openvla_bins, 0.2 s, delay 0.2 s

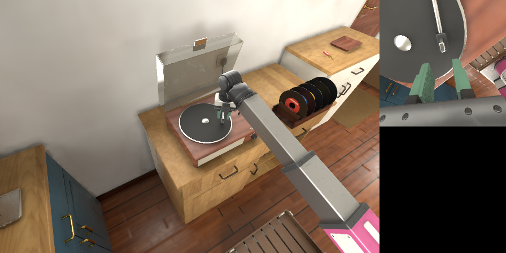R 155 -56 877, 0 64 76, 99 11 -10, 31. Camera 828, 0 -64 -77

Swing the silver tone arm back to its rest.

129 134 139 128 128 128 76
